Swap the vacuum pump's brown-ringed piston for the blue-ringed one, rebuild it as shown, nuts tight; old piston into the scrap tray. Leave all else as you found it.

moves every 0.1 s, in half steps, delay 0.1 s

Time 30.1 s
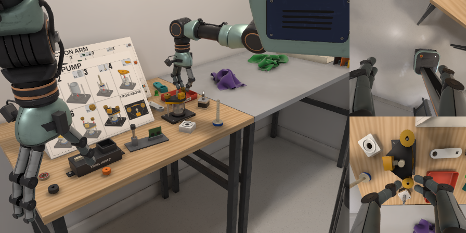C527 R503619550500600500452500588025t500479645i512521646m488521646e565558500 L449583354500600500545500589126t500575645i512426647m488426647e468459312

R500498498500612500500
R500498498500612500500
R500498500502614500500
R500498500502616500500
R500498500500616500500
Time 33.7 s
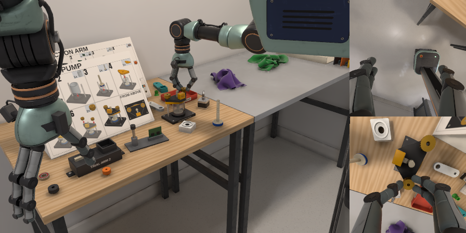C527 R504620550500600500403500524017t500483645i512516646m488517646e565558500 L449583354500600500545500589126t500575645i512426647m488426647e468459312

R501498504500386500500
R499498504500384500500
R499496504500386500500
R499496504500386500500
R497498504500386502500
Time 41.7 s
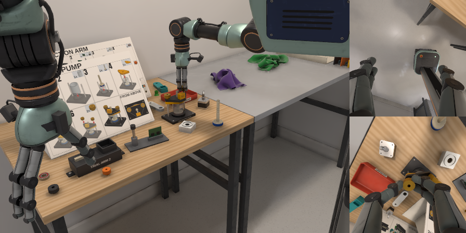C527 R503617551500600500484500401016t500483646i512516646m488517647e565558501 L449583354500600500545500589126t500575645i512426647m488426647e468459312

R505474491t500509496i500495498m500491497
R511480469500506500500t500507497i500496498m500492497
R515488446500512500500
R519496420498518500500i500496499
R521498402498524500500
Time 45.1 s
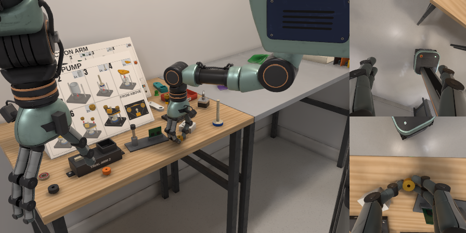C527 R498644493500600500426500432019t500481646i512516647m488518647e569575458 L449583354500600500545500589126t500575645i512426647m488426647e468459312

Rt500504499i500498500m500496499
Rt500499500i500499500m500499500
Rt500498500i500502500m500501500
Rt500497500i500503500m500503500
Rt500497500i500504500m500504500
Rt500497500i500504500
Ri500502500
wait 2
Ri500501500
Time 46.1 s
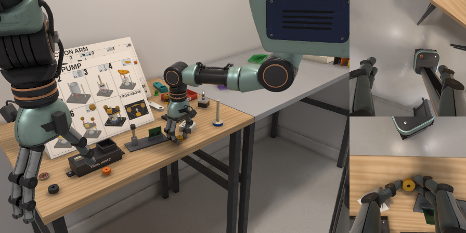C527 R498645493500600500426500432027t500477646i512521647m488522647e569575458 L449583354500600500545500589126t500575645i512426647m488426647e468459312

R502486500
R502462500
R502438500
R502420502
R501416508
R500422514
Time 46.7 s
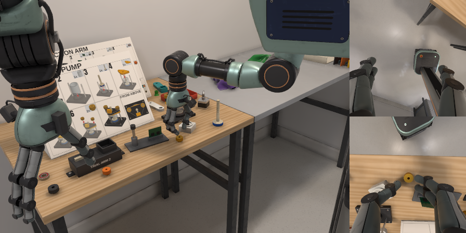C527 R498631493499600500426500432027t500477646i512522647m488522647e569575458 L449583354500600500545500589126t500575645i512426647m488426647e468459312

R497438518500514498500
R495452517500538500500
R497464518500560500500
R497470518500574500500
R497474520500580500500
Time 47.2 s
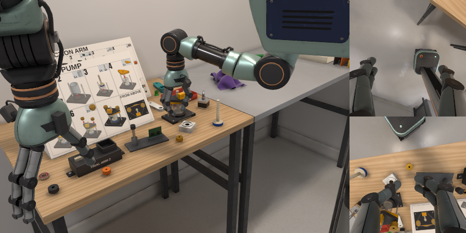C527 R497617498500600500409500458027t500477646i512522647m488522647e567574463 L449583354500600500545500589126t500575645i512426647m488426647e468459312

R497476522500582500500
R496480524500580500500
R496482526500580500500
R496484526500580502500
R496486528500582502500
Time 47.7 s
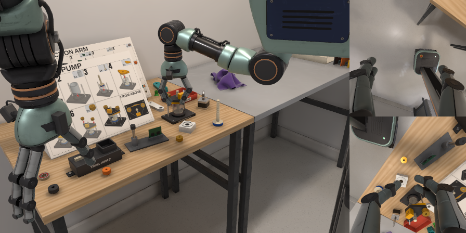C527 R495612504500600500404500529027t500477646i512522647m488522647e564572470 L449583354500600500545500589126t500575645i512426647m488426647e468459312

R496488528500582500500
R494490527500580500500
R495492530500580500500
R495494530500580502500
R495494530500582502500
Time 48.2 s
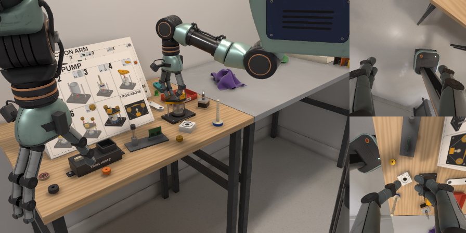C527 R493610511500600500449500586027t500477646i512522647m488522647e562570476 L449583354500600500545500589126t500575645i512426647m488426647e468459312

R495496530500580500500
R493498529500580500500
R493498531500582500500
R493498529502580500500
R495498530502580500500
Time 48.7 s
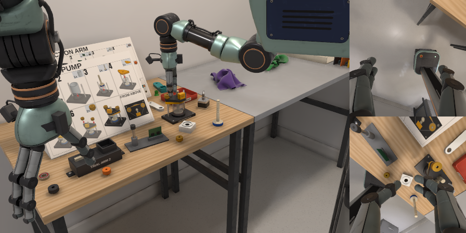C527 R491609519500600500519500598027t500477646i512522647m488522647e559567482 L449583354500600500545500589126t500575645i512426647m488426647e468459312

R495498530500582502500
R495498530500580502500
R493500529500580500500
R493500529500582500500
R493500529502582500500
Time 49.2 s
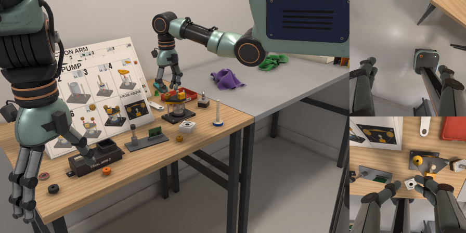C527 R489610527500600500579500561027t500477646i512522647m488522647e557563487 L449583354500600500545500589126t500575645i512426647m488426647e468459312

R495500530502582500500
R496500528500578500500
R496500528500578502500
R496502526502568502500
R496504524500560500500
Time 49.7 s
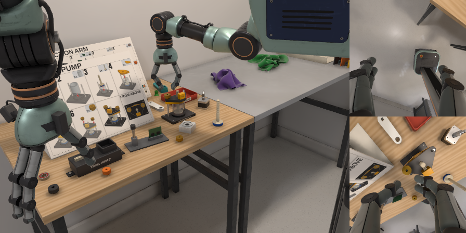C527 R487610534500600500600500494027t500477646i512522647m488522647e554560492 L449583354500600500545500589126t500575645i512426647m488426647e468459312

R497512518500542500500
R498524510
R501536504500506500500
R502538502
R502530500
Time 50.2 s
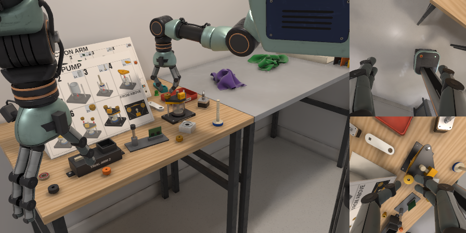C527 R486617538500600499595500469027t500477646i512522647m488522647e552558492 L449583354500600500545500589126t500575645i512426647m488426647e468459312

hold
hold
hold
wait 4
R502500498t500506500i500495500m500494500
R502502498502496500500
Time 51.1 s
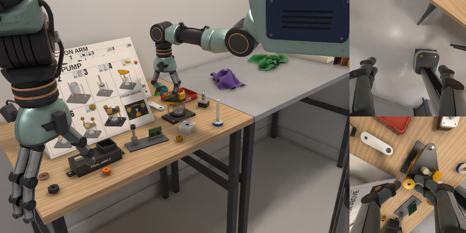C527 R486620538500600500595500469027t500477646i512522647m488522647e552558492 L449583354500600500545500589126t500575645i512426647m488426647e468459312

R502502498502486500500t500506500i500495500m500494500
R502500498500472500500t500502499i500499500m500498499
R502500498500450500500t500505498i500497499m500495498
R502500498500428500500t500508496i500495498m500493497
R502498498500408500500m500494498
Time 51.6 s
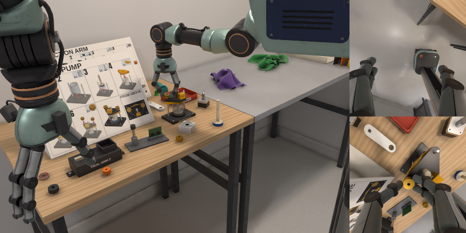C527 R486620537500600501600500496018t500482646i512518647m488518647e552559491 L449583354500600500545500589126t500575645i512426647m488426647e468459312

R504498499500394500500
R504498499500388500500
R504498499500388500500
R504498501500386500500t500507498
R504498501500386500500
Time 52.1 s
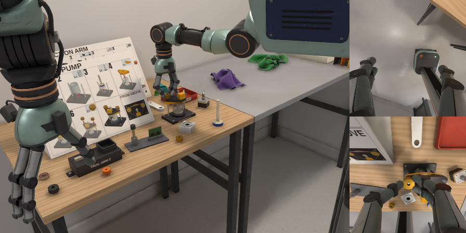C527 R486620537500600501560500580017t500483645i512517646m488517646e552559491 L449583354500600500545500589126t500575645i512426647m488426647e468459312

R504498501500386500500t500508497i500495498
R504498501500386500500t500509497i500494498m500494498
R504498501500388500500t500511496m500493498
R504498503500388500500
R504498503500386500500i500494498
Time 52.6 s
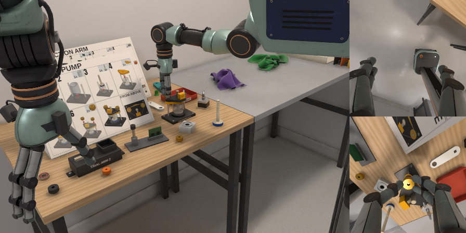C527 R487620537500600500464499593017t500483645i512517646m488517646e553559491 L449583354500600500545500589126t500575645i512426647m488426647e468459312

R504498503500386500500
R504498503500386500500
R502498502500386500500
R502498502500388500500
R502498502500388500500
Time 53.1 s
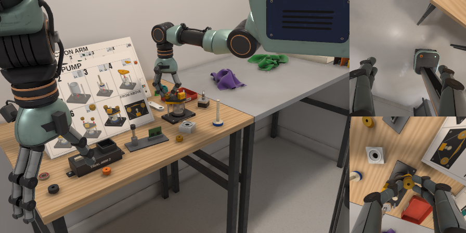C527 R487620537500600500402500518017t500483645i512517646m488517646e553559492 L449583354500600500545500589126t500575645i512426647m488426647e468459312

R502498502500384500500
R500498502500386500500
R500498502500386500500
R500498502502388500500
R500498502502386500500
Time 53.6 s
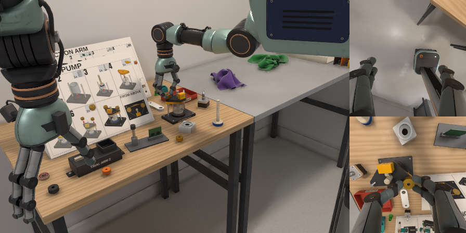C527 R487620538500600500434500425017t500483645i512517646m488517646e553559492 L449583354500600500545500589126t500575645i512426647m488426647e468459312

R500498500500386500500
R500498500500388500500
R500498500500386500500
R500498500500384500500
R500498498500394500500
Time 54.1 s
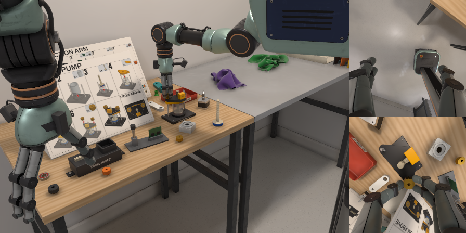C527 R487620538500600500529500404017t500483645i512517646m488517647e552558492 L449583354500600500545500589126t500575645i512426647m488426647e468459312

R500498498500432500500
Rt500508497i500494498m500494498
Rt500506497i500495498m500495498
R502498498502500500500
hold
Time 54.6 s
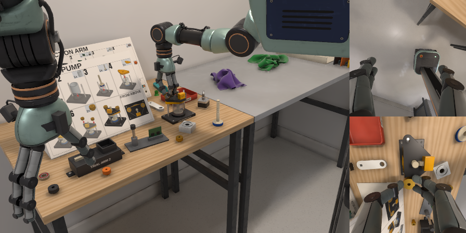C527 R486620538500600500564500423017t500483645i512517646m488517647e552558492 L449583354500600500545500589126t500575645i512426647m488426647e468459312

R502498500t500506498
R502498500500502500500t500505499i500497499m500496499
R502496500500512500500t500502500i500499500m500499500
R502494500500528500500t500499500i500501500m500501500
R502494500500552500500t500498500i500502500m500502500
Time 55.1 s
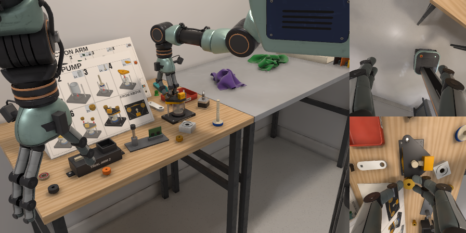C527 R486620538500600500560500420018t500482645i512518646m488518647e552558492 L449583354500600500545500589126t500575645i512426647m488426647e468459312

R504494501500572502500i500502500
R504494501500592502500
R504496499500604500500
R504496499500612500500
R504496499500612500500i500499500
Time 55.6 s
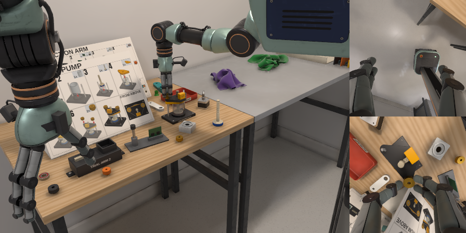C527 R487619538500600500489500401022t500481645i512520646m488520647e552559492 L449583354500600500545500589126t500575645i512426647m488426647e468459312

R504498499500616500500t500499500i500501500m500501500
R504498499500614500500t500498500
R502498498500612502500
R502498498500614502500
R502498498500614500500
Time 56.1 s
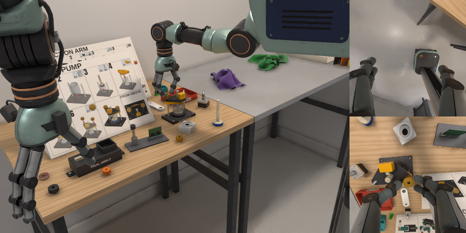C527 R487619538500600500409500459024t500479645i512520646m488520647e553559492 L449583354500600500545500589126t500575645i512426647m488426647e468459312

R503498496500612500500
R503498496500614500500
R502498498500616502500
R502498498500614502500
R502498498500614500500
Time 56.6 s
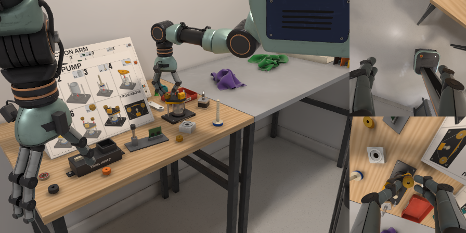C527 R487619537500600500417500556025t500479645i512521646m488521647e553559492 L449583354500600500545500589126t500575645i512426647m488426647e468459312

R502498498500614500500
R500498500500612500500
R500498500500612500500
R500498500500612502500
R500498498500614502500
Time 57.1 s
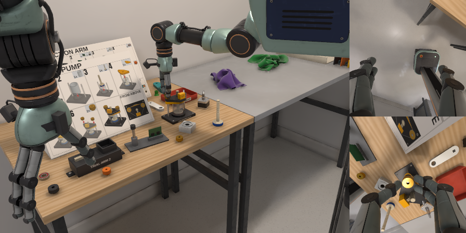C527 R487619537500600500504500600025t500479645i512521646m488521647e552559492 L449583354500600500545500589126t500575645i512426647m488426647e468459312

R502500500500614500500
R500500500500614500500
R502502500500614500500
R502502500500612500500
R502502502500614500500
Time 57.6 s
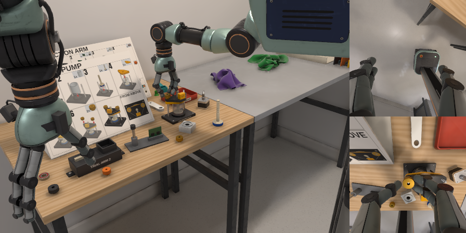C527 R486619537500600500588500548025t500479645i512521646m488521647e552559492 L449583354500600500545500589126t500575645i512426647m488426647e468459312

R502500502500612500500
R502500500500604500500
R502500498500570500500
hold
hold
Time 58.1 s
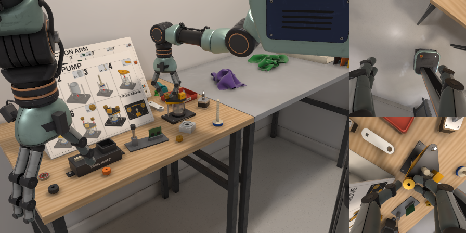C527 R486620538500600500595500470025t500479645i512520646m488521647e552558492 L449583354500600500545500589126t500575645i512426647m488426647e468459312

R504498501500500500500
hold
Rt500504500i500497500m500496500
Rt500505500i500496500m500495500
R502498500502498500500t500505500m500495500
R502498500502488500500t500501500i500496500m500499500
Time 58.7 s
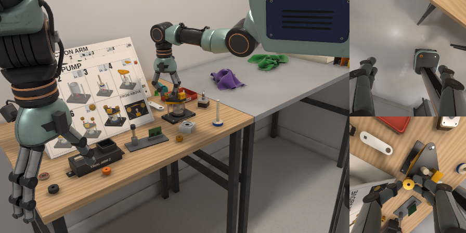C527 R486620538500600500595500470019t500482646i512518646m488518647e552558492 L449583354500600500545500589126t500575645i512426647m488426647e468459312

R502498498500472500500t500504498i500498499m500496498
R502500498500448500500t500508497i500496498m500493497
R502500498500428500500t500510496i500495498m500493497
R502498498500408500500t500507498i500496499m500495499
R502498498500394500500
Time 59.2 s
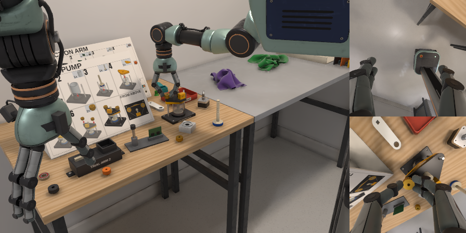C527 R486620537500600501598500521017t500483645i512517646m488517646e552559491 L449583354500600500545500589126t500575645i512426647m488426647e468459312

R504498499500388500500
R504498499500388500500m500494498
R504498499500386500500
R504498499500388500500t500509496i500495498m500493497
R504498501500388500500t500510496
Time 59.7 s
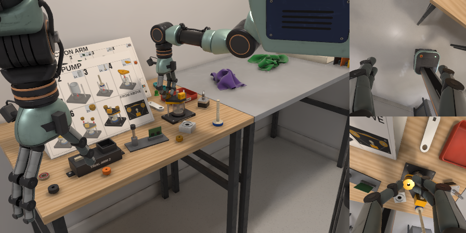C527 R486620537500600501533500594017t500482645i512517646m488517646e552559491 L449583354500600500545500589126t500575645i512426647m488426647e468459312

R504498501500388500500i500494498m500492498
R506498501500386500500t500509497i500495499m500493498
R506498503500388500500t500510496i500495498
R504498503500388498500
R504498503500386498500
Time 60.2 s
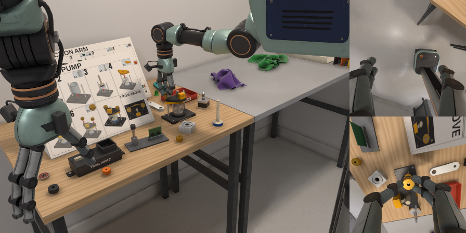C527 R487620537500600500437500578017t500483645i512516646m488517646e553559491 L449583354500600500545500589126t500575645i512426647m488426647e468459312

R504498503500386500500
R503498505500386500500
R503498505500388500500
R501498504500386500500
R501498504500386500500
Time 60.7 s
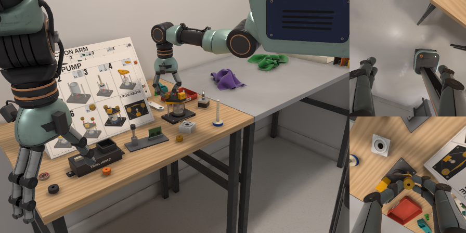C527 R487620537500600500401500488017t500483645i512517646m488517646e553559492 L449583354500600500545500589126t500575645i512426647m488426647e468459312

R501498504500386500500
R499498504500388500500
R500498502500386500500
R500496502500386500500
R500498502500388500500
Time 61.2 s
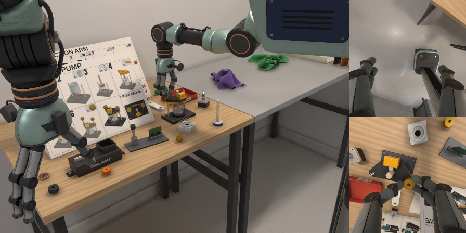C527 R487620538500600500460500409017t500483645i512517646m488517646e552559492 L449583354500600500545500589126t500575645i512426647m488426647e468459312

R498498502500388500500
R498498500500386500500
R500498500500388502500
R500498498500394502500
R500498498500432500500
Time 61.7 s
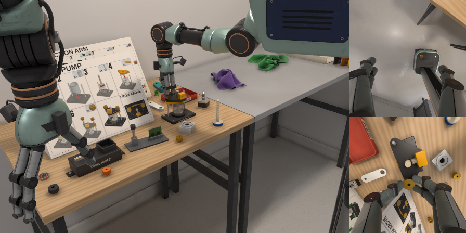C527 R487620538500600500555500416017t500483645i512517646m488517647e552558492 L449583354500600500545500589126t500575645i512426647m488426647e468459312

R500498498500474500500t500507498i500495499
Rt500506498i500496499m500494498
hold
R502498500502502500500t500505498i500497499m500495498
R502496500502512500500t500502500i500499500m500498500
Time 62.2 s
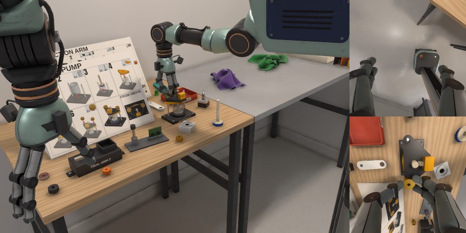C527 R487620538500600500564500423017t500483645i512517646m488518647e552558492 L449583354500600500545500589126t500575645i512426647m488426647e468459312

R502494500500528500500t500499500i500501500m500501500
R502494500500552500500t500498500i500502500m500502500
R502494500500572500500t500498500i500502500
R504494499500592500500t500498500
R504494499500604502500i500501500
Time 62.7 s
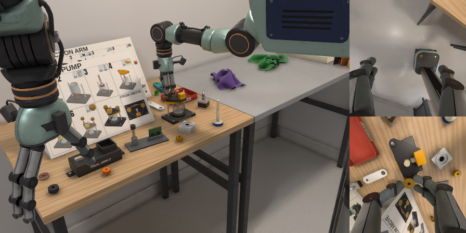C527 R487619538500600500518500402022t500481645i512520646m488520647e552558492 L449583354500600500545500589126t500575645i512426647m488426647e468459312

R504498499500614500500
R504500499500614500500t500499500m500501500
R504498499500614500500t500499500
R504498499500612500500t500499500
R504498499500612500500t500499500
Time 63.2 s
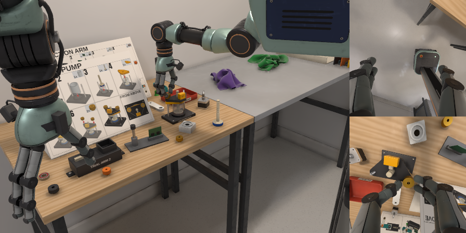C527 R487619538500600500426500433024t500479645i512520646m488521647e553559492 L449583354500600500545500589126t500575645i512426647m488426647e468459312

R502498498500616502500
R502498498500612502500
R502498498500614500500
R502498498500612500500
R502498498500614500500
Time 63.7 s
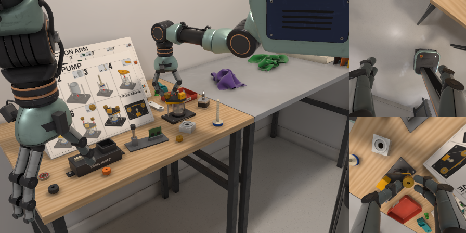C527 R487619537500600500404500528025t500478645i512520646m488521647e553559492 L449583354500600500545500589126t500575645i512426647m488426647e468459312

R502498498500614500500
R502498498500614500500
R500498498500614502500
R500498498500616502500
R500498498500614500500
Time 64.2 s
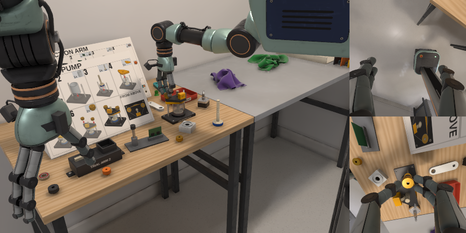C527 R487619537500600500475500597025t500478645i512520646m488521647e553559492 L449583354500600500545500589126t500575645i512426647m488426647e468459312

R500498498500612500500
R500498500500612500500
R502498500500612500500
R502498500500614500500
R502500500502614500500
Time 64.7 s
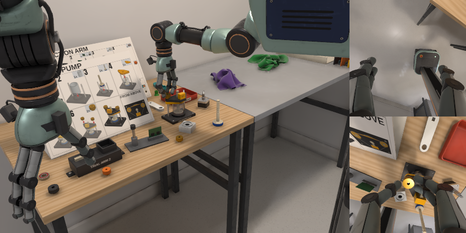C527 R486619537500600500569500572025t500478645i512520646m488521647e552559492 L449583354500600500545500589126t500575645i512426647m488426647e468459312

R502502502502612500500
R502502500500614500500
R502502500500614502500
R502502500500606502500
R502500500500566500500
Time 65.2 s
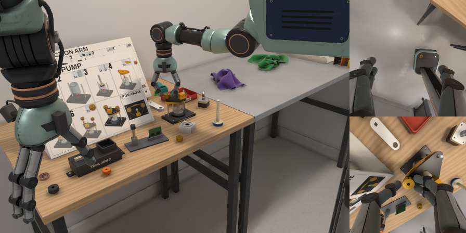C527 R486620537500600500598500480025t500478645i512520646m488521647e552559492 L449583354500600500545500589126t500575645i512426647m488426647e468459312

R502498500500526500500
hold
hold
Rt500504500i500497500m500496500
R504498501500496500500t500505500i500496500m500495500
R504498501500486500500t500505500m500495500
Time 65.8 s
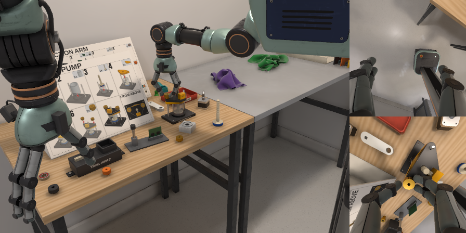C527 R486620538500600500595500470021t500481646i512519646m488519647e552559492 L449583354500600500545500589126t500575645i512426647m488426647e468459312

R502498500500472500500t500501500i500499500m500499500
R502498498500450500500t500504498i500498499m500497498
R502498498500428500500t500508496i500495498m500493497
R502498498500408500500t500511496i500493498m500491497
R502498498500394500500
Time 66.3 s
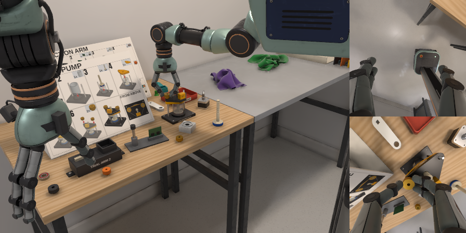C527 R486620537500600500598500521017t500482645i512517646m488517646e552559492 L449583354500600500545500589126t500575645i512426647m488426647e468459312

R504496499500388500500
R504496499500386500500
R504498499500386500500t500510496
R504498501500386500500
R504498501500388500500
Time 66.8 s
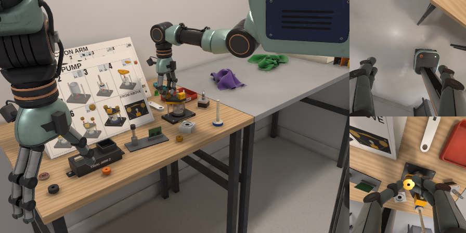C527 R486620537500600500533500594017t500482645i512516646m488517646e552559491 L449583354500600500545500589126t500575645i512426647m488426647e468459311

R506498501500388500500
R506498501500388500500
R504498503500384500500
R504498503500386500500
R504496503500386500500
